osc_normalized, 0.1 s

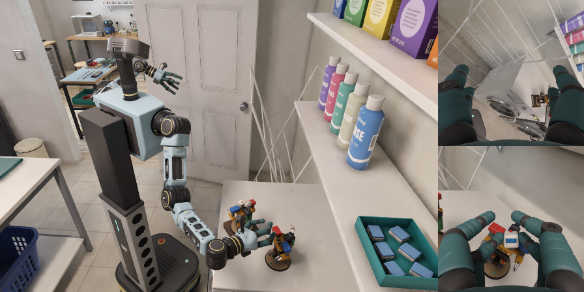R 50 -689 196, 95 -28 -16, -20 -90 38, 21, tips 19 -29 131, 19 8 131, -19 17 133, -19 -18 133. L 442 148 413, 46 -74 -49, -31 -65 70, 112, tips 19 66 131, 19 -66 131, -19 -66 131, -19 66 131. Base. Camera -555 -969 958, 65 53 -54, 63 -78 -1

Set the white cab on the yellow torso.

[0.013, -0.011, 0.003, 0.041, -0.151, -0.072, 0.63, 0.000, 0.000, 0.000, 0.000, 0.000, 0.000, 0.000, 0.000, 0.000, 0.000, 0.000, 0.000, 0.000, 0.000, 0.000, 0.000, 0.000, 0.000, -1.00, 0.000, 0.000, 0.000, 0.000, 0.000, 0.000, 0.000, 0.000, 0.000, 0.000, 0.000, 0.000, 0.000, 0.000, 0.000]
